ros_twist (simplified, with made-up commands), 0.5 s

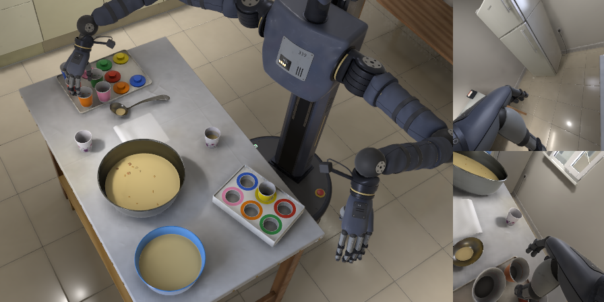R 542 -597 103, 0 0 -100, 95 31 0, 68, tips 15 5 125, 24 88 125, 6 88 125, -10 41 66, -21 39 59. L 539 471 337, 0 0 -100, -85 -52 0, 96, tips 15 12 123, 21 -106 124, 4 -106 125, -13 -107 122, -28 -104 102. Base. Camera 1257 581 1522, -49 -34 -80, -66 75 8

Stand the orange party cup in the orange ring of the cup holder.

right_twist: {linear: {x: 0.001, y: 0.001, z: -0.021}, angular: {x: 0.00, y: 0.00, z: 0.00}}
right_gripper: {position: 0.068}
right_thumb: {thumb_x: 0.000, thumb_y: 0.000, thumb_z: 0.000}
right_index: {index_x: 0.000, index_y: 0.000, index_z: 0.000}
right_middle: {middle_x: 0.000, middle_y: 0.000, middle_z: 0.000}
right_ring: {ring_x: 0.000, ring_y: 0.000, ring_z: 0.000}
right_little: {little_x: 0.000, little_y: 0.000, little_z: 0.000}
left_twist: {linear: {x: 0.000, y: 0.000, z: 0.000}, angular: {x: 0.00, y: 0.00, z: 0.00}}
left_gripper: {position: 0.096}
left_thumb: {thumb_x: 0.000, thumb_y: 0.000, thumb_z: 0.000}
left_index: {index_x: 0.000, index_y: 0.000, index_z: 0.000}
left_middle: {middle_x: 0.000, middle_y: 0.000, middle_z: 0.000}
left_ring: {ring_x: 0.000, ring_y: 0.000, ring_z: 0.000}
left_little: {little_x: 0.000, little_y: 0.000, little_z: 0.000}
cmd_vel: {linear: {x: 0.000, y: 0.000}, angular: {z: 0.000}}
